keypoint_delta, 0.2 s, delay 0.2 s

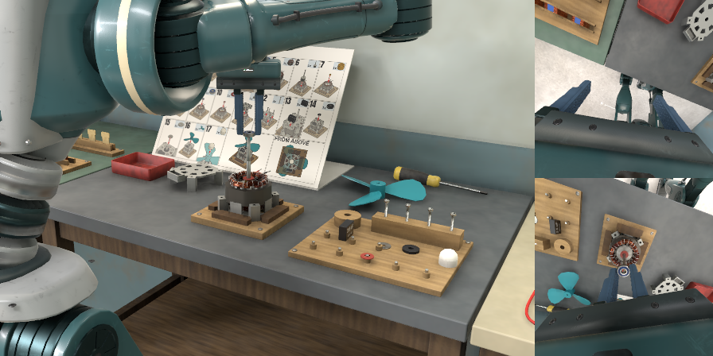R -30 261 1060, 0 100 -1, -100 0 3, 21. L -416 190 1143, 0 100 0, 94 0 -35, 110. Base. Camera 435, 0 32 95, 100 -1 0

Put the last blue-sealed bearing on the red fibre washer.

R499539501496500500505500500 L500500500
